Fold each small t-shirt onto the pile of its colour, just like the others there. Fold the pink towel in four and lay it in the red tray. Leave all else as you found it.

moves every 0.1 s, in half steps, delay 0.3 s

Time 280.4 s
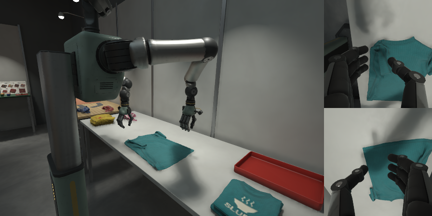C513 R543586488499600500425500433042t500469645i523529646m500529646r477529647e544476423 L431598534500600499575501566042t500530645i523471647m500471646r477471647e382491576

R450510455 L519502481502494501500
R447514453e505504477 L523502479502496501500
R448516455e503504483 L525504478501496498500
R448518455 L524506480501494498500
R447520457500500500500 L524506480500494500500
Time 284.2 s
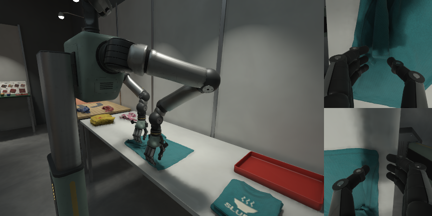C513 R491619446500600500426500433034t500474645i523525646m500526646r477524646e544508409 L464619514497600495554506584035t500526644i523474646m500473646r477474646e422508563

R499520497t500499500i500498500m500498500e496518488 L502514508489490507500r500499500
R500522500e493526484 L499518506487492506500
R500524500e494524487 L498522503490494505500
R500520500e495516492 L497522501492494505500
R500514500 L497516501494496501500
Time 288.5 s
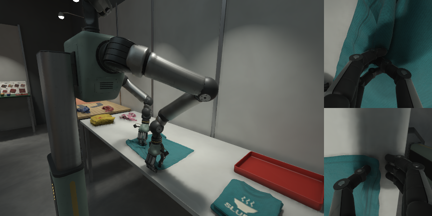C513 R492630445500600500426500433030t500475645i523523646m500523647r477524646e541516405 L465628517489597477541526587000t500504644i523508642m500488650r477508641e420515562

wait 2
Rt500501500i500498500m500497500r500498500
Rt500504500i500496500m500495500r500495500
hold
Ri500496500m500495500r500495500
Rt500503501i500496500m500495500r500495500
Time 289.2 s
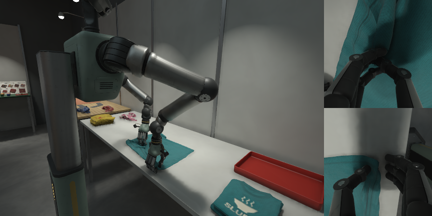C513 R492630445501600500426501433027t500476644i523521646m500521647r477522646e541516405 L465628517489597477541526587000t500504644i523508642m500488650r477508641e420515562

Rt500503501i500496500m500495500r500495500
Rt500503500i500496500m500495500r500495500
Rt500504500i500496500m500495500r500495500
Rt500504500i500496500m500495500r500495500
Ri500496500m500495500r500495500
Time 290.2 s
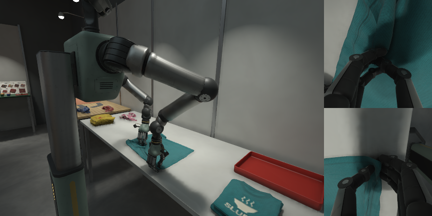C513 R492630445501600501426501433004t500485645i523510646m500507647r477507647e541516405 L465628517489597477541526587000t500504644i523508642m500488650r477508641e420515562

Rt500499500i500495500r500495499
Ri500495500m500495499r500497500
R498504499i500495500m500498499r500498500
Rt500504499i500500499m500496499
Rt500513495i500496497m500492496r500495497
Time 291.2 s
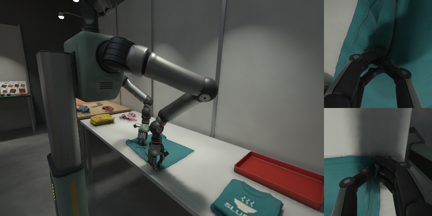C513 R492630445501600500426501433000t500487644i523497643m500505647r477496644e541516405 L465628517489597477541526587000t500504644i523508642m500488650r477508641e420515562

Rr500497499
hold
hold
hold
hold
hold
hold
R498504496
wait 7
R498498499 L500494500501498498500
R500490500501500498500 L501488503504496498500
R503480502 L500482504506496499500
R505472503504502498500m500482492 L500478507507494497500
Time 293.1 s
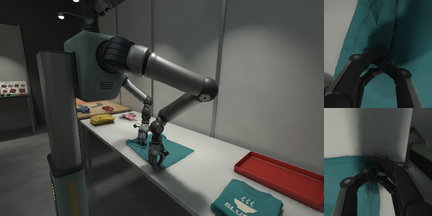C513 R493630445501600500426501433000t500488644i523494641m500505647r477492642e541516405 L465628517489597477541526588000t500504644i523508642m500488650r477508641e420515562

R505470503504502498500t500519490 L501476506507492497500
R504472505502500497500 L501476506507494497500
R504476505502500497500i500499500 L500480504507494497500
R503482502 L500486504
hold
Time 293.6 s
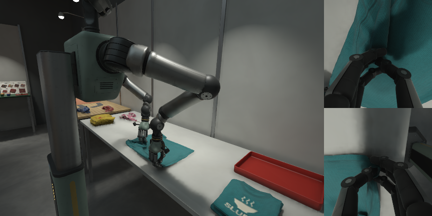C513 R494624446502600503425503434000t500491643i523494641m500507648r477492642e543512404 L466623519493598481537520591000t500504644i523508641m500488650r477508641e418511564

R498496499r500497499
hold
hold
hold
L497498501
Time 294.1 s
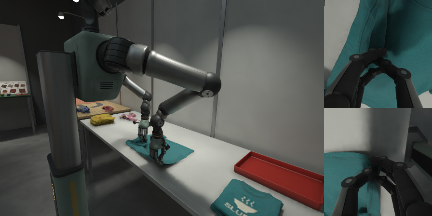C513 R495621447503600503425505434000t500491643i523493641m500507649r477491642e543511403 L466621520494598483535518592000t500504644i523508641m500488650r477508641e417510565

hold
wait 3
R502496504502500497500 L501498503503496499500
R509490508504500493500 L502496508506492499500
R515486514507500493500 L502492515506488499500
R518482516508500491500 L504490519508484498500
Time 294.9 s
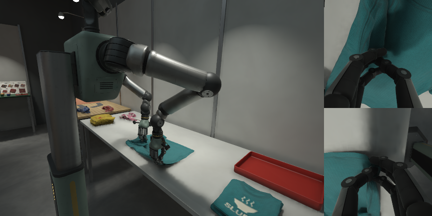C513 R495621447504600504425506434000t500491643i523493641m500507649r477491642e543511404 L466621520494599484534517593000t500504644i523508641m500488650r477508641e417510565

R520480517508500491500 L504490519508484498500
R522480518508500491500 L503490521508484498500
R522482518509500489500 L505490522508484498500
R520482517509500489500 L506490520508484498500
R515484514507500493500 L504492517508486498500
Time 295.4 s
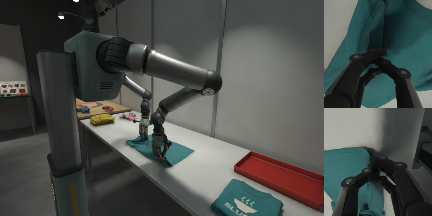C513 R501617452512599511426516434000t500491643i523493641m500507649r477491642e544508403 L468619525497599490521510597000t500503644i523508641m500488650r477508641e416509566

R511488509506500494500 L503494511506490499500
R507494504 L500496507
hold
hold
hold
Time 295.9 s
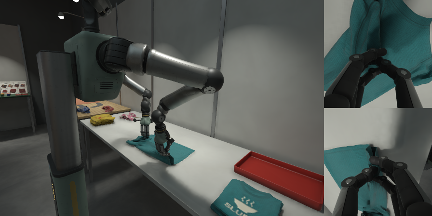C513 R505613456518597516428524436000t500491643i523493641m500507649r477491642e544507401 L469617530499600495511505599000t500503644i523508641m500488650r477508641e415508566

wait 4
R503500502502500497500e500496507 L497500501501498498500
R509504508504500493500 L498504503503496499500
R517508515508500491500 L499508506504492500500e509500496
R520514517512500489500 L497510508506490499500
R518516516513500487500 L497510508506490499500
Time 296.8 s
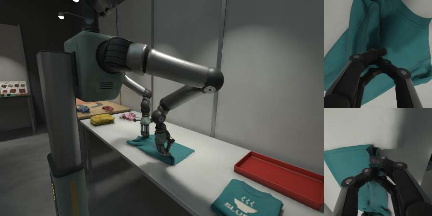C513 R506614457520596518428527436000t500491643i523493641m500507649r477491642e544507402 L469618530500600496509504599000t500503644i523508641m500487650r477508641e415509566

R518518513513500487500 L496512507507490500500
R517520515512500489500r500498498 L496514507507492500500
R515524514509500489500 L496516507507492500500
R513528513508500491500e493522489 L496516507509492501500
R510528511510500492500e490526482 L497516508510492499500
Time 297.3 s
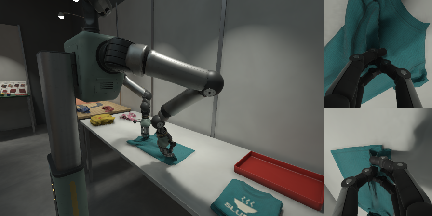C513 R512619461531591527432541439000t500491643i523493641m500507649r477491642e543510399 L469621532500600502501498600000t500503644i523508641m500487650r477508641e416510565

R507524507509500494500t500518490e493520489 L498512503507494500500
R505518503506500494500e495514497 L496508502504494500500
R501508503
hold
hold
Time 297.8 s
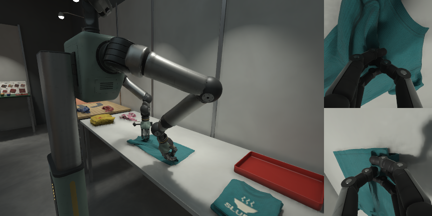C513 R515626464537587533435549442000t500491643i523493641m500507649r477491642e542516396 L469625534499600508494492599000t500503644i523508641m500487650r477508641e418513564

L498500499
hold
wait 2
R495492497498500503500 L497492498500502500500
R493486493494500506500 L493484493498504499500
R490480489492500509500 L490476486496508500500
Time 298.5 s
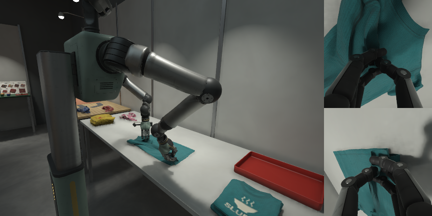C513 R515626464537587533435550443000t500491643i523493641m500507649r477491642e541516397 L468625534499600508493492599000t500503644i523508641m500487650r477508641e418513563

R489476488490500513500 L487472483493510500500
R486476489487500513500 L487472480493512500500
R487480487487500513500e501500503 L484476480493512500500
R487488487487500513500e501500506 L482480479493512500500
R485494486487500513500 L484482476493514500500
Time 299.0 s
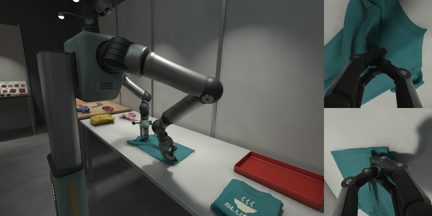C513 R513622462530591527432540439000t500491643i523493641m500508649r477491642e542515393 L467620531500600505500495600000t500503643i523508641m500487650r477508641e416510566

R484496488487500513500 L484484473493516500500
R485498486487500513500m500480491 L482484472492516502500
R484498488487500513500 L482486472492518502500
R484500488487500513500 L480488471494520501500
R482500487487500513500 L479492473494518501500
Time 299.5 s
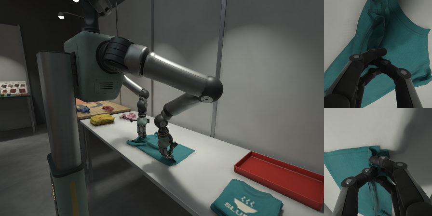C513 R509620458517597515427523435000t500492643i523493641m500508649r477491642e542514396 L462615524500600497514503599000t500502643i523508641m500487650r477508641e413508567

R482500487486500515500 L478496472492518502500
R481506488486500515500 L476500473492518502500
R481514488486500515500 L478502475492518502500e503498499
R483516489487500513500 L482504479493516503500
R486514492492500509500 L485502486496510502500
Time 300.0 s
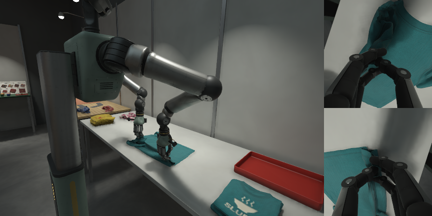C513 R504621455503600503425505434000t500492643i523493641m500508649r477491641e542514400 L457613516497600491531510594000t500502643i523508641m500487650r477508641e412508568

R492508495497500505500 L489502491497506501500
hold
L498498499500500500500
hold
hold
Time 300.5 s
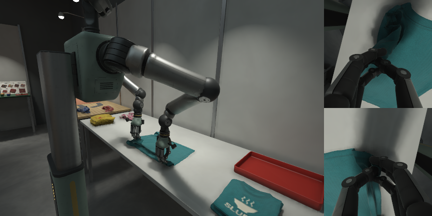C513 R501624453496600497425495434000t500493643i523493641m500508649r477490641e542516402 L454614513495599487540514591000t500502643i523508641m500487650r477508641e412508568

Ri500499500
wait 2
R498498499
R500498500502500497500 L500500500503498499500
R503496502506500494500 L504500505504496498500
R505496503510500487500 L508502510507492497500
R506496506516500482500 L512504515511486497500
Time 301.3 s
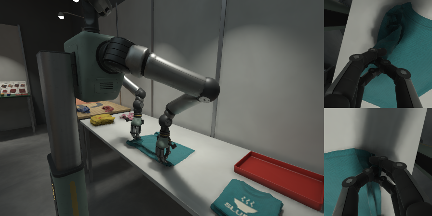C513 R501624453496600497425495433000t500493642i523492641m500509649r477490641e542516401 L454614513495599488539513591000t500502643i523508641m500487650r477508641e413508568

R507496507518500478500 L514508516512484496500
R510496506520500479500 L515510517513484494500
R507498507519500481500 L514510516515486495500
R507500507516500482500 L512510515514488497500
R506502506516500482500 L512514515514490497500
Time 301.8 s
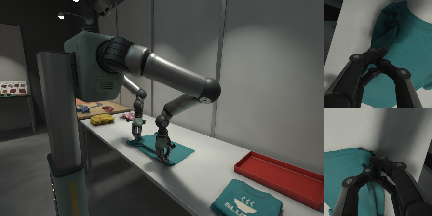C513 R504623455511599509426514434000t500493642i523492641m500509649r477490641e541517396 L458616517499600495529505595000t500502643i523508641m500487650r477508641e414509567

R506504506515500483500e497502482 L511518516514492497500
R506506506514500485500t500516491e499500487 L508520514514492497500
R503508507514500485500e501498494 L508520514514490497500
R501510506513500487500e499500497 L507518511514492497500
R502508504511500490500 L504514509511494497500
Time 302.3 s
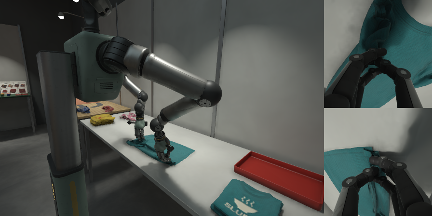C513 R507624457526594523430535438000t500494642i523492641m500509649r477490641e540518392 L461620521502600508520492598000t500502643i523508641m500487650r477508641e419511563

R502504501507500493500e501500498 L501510506
L499504502503498499500
hold
hold
hold
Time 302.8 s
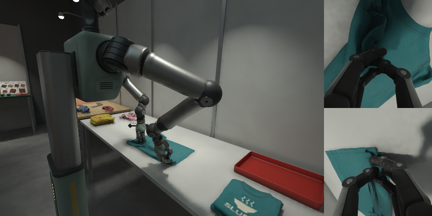C513 R508626458535589531434547441000t500494642i523492641m500509649r477490641e540519391 L463624524502599517514483598000t500502643i523508641m500487650r477508641e422514561

hold
Rt500512493i500503501m500482492r500502501 Lt500486491i500497501m500521491r500497501
Rt500498499i500516504m500498496r500516504 L499498502t500503498i500484504m500506495r500484504
R499498502t500481502i500529505m500512498r500528505 Lt500521502i500475505m500491497r500475505
R501498503t500475503i500532504m500517498r500531504 L498498503500502500500t500524503i500472504m500486497r500472504
R502498501t500476503m500516499 L498498503t500527502m500485498
R502498501t500486501i500514500m500513499r500516500 L501498503t500516500i500485500m500490499r500485500
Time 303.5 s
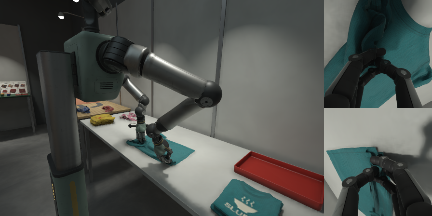C513 R508626458535588531434547441003t500490642i523505645m500511648r477504645e540519391 L463624524502598518513482597002t500506642i523495645m500487648r477495645e422514561

Rt500494500r500509500 L501498503t500509500i500491500r500491500
R499498502t500498500i500503500 L499498502t500503500
R499496502502500501500 L499498502
R501496503 L499498502
L499498502
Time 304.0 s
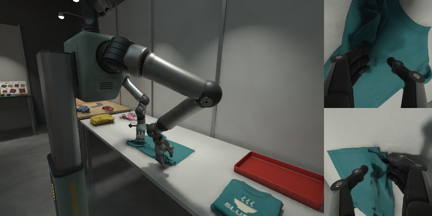C513 R509626458535588531434547441043t500469645i523529646m500529646r477529646e540519391 L463624525502598518514482597041t500530645i523473646m500472646r477473646e422514561

hold
L497498501
L497498501
hold
hold
R498484499496498502500 L499484502498504499500
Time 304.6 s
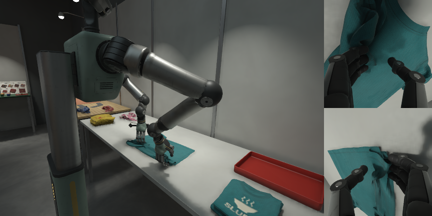C513 R509625459535588531434547442044t500469645i523530647m500530646r477530647e540518391 L463624526502598517514482597042t500530645i523472646m500471646r477471646e422513561

R500468500494498506500 L500468504497506501500
R506456499492500509500 L502456508496508500500
R510448499488500511500 L503450511494510501500
R516448501484500514500 L506448518494516501500
R521452504483502515500 L510452522493520503500
R527456510483502515500 L511458528493524503500e485460517
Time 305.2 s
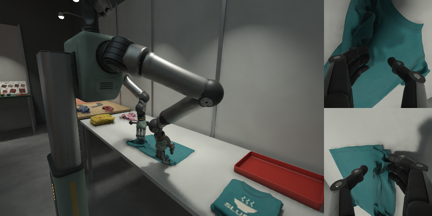C513 R510617459528592527432539438044t500469645i523530647m500530646r477530647e540516387 L464615527503599514520485597042t500530645i523471647m500471646r477471646e419508565

R532458513483500515500 L512460529492526502500e487458513
R538462519483500515500 L515464533491528504500e485464512
R543464525485500517500 L518466539492528505500e487474509
R550470529485500517500 L520470543492526505500e491478506
R555474532485500517500e508464543 L522474547492526505500e496476507
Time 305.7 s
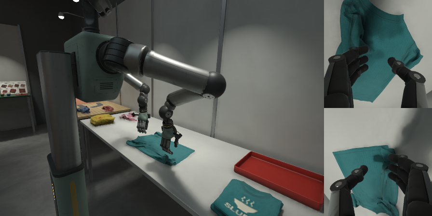C513 R517606462516598515427521435044t500469645i523530647m500530646r477530647e544508393 L468605534503600507539492592042t500530645i523471647m500471646r477471646e415497569

R549480531487500513500e508466543 L518482542493522503500
R539486524492500509500 L515488533494516501500
R521492511494500506500 L506494518497510501500
L501496506
hold
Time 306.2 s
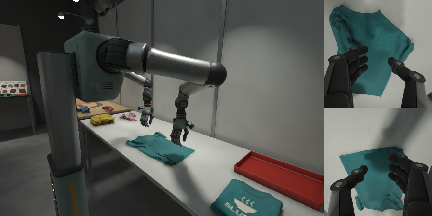C513 R531600470501600501426501433044t500469645i523530647m500530646r477530647e546500402 L474599546500600500561500580042t500530645i523471647m500471646r477471646e413492570

R497500498
hold
hold
R505502510t500503500i500497500m500498500r500497500 L509500508501502498500t500498500i500503500m500502500r500503500
R514504523t500505500i500495500m500495500r500495500 L520502517501506498500t500495500i500505500m500505500r500505500
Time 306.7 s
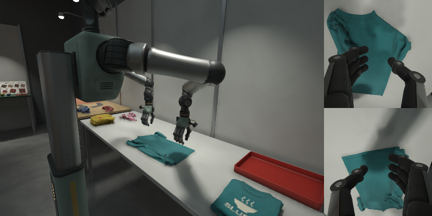C513 R532599470500600500426500433044t500469645i523530647m500530646r477530647e546500403 L474598547500600499562500579042t500530645i523471647m500471646r477471646e413492570

R523506535r500495500 L532508527504508498500i500505500
R527510543t500504500i500496500m500496500 L542512535505510496500t500499500i500501500m500499500r500500501
R527514543t500505499r500497500 L545514538505510496500t500494499i500503500m500502500r500503500
R526516542501502498500t500501500i500499500m500499500r500499500 L543518536505510496500t500499500i500501500m500501500r500501500
R525518539t500503500i500499500m500499500r500499500 L543520534503510495500t500497500i500502500r500503500
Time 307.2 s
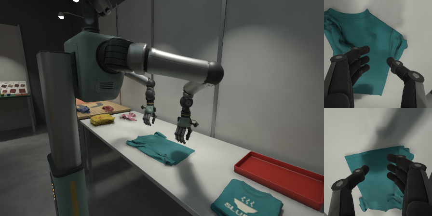C513 R536601476500600500426500433036t500473645i523525646m500526646r477525647e545501410 L480600552501600501566498576034t500527645i523476647m500475646r477476646e417492568

R522520537t500499500i500500501 L541520533503510495500t500492498i500504499m500504499r500505499
R518522535i500500501 L541522533506510494500t500500501i500500501m500501500r500501500
R517524534i500501500 L539524532506508494500t500502501i500499501r500499500
R516528531i500500499 L539528529506506494500i500498500
R514530530 L539532529506502494500
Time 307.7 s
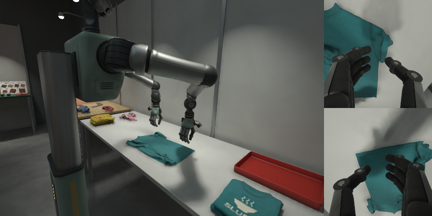C513 R544607487500600500425500434031t500475645i523524647m500524646r477524646e543504421 L492605562505600504572493569027t500521644i523479646m500477646r477479646e425496564

R514532527 L537536528507500493500t500501500
R510534525 L533538526505500492500
R506530518 L526532519504500493500
R503520511 L518522513505500496500
R500510504 L507510507
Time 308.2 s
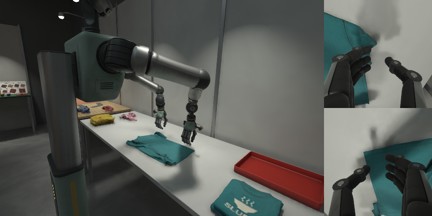C513 R548616496500600500425500434032t500474645i523524646m500524646r477524646e538509431 L504616571511599509574485566030t500524645i523477646m500477646r477477647e433503557

R498502499
hold
L497498498
hold
hold
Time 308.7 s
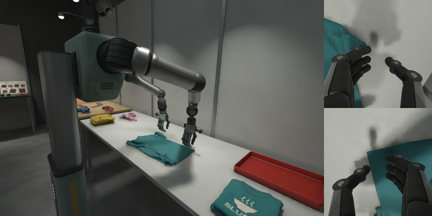C513 R549620498501600500425501434032t500474645i523524646m500524646r477524646e537511434 L507619573513599511574483565030t500525645i523477646m500477646r477477647e436506554

R498502499 L497502498499502502500
R497506498500498500500 L494508494496506502500
R496512495501496503500 L491516492495510504500
R498514496501496503500 L489520491494512506500
R498516496500496500500 L487520490495512508500
